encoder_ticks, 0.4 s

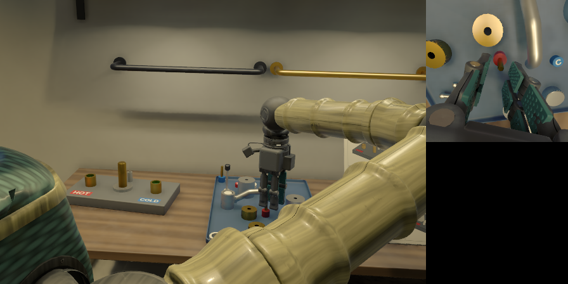R joints 112 41 66 93 106 81 -31, 809 -214 60, 0 0 -100, 98 -21 0, 29. Torso joints 492. Base. Camera -203 -393 536, 90 31 -30, 33 -94 2
3319,2515,2804,3105,3252,2967,1697,29,492,0,0,2048

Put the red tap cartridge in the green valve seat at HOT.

3304,2515,2795,3109,3240,2947,1700,29,492,0,0,2048
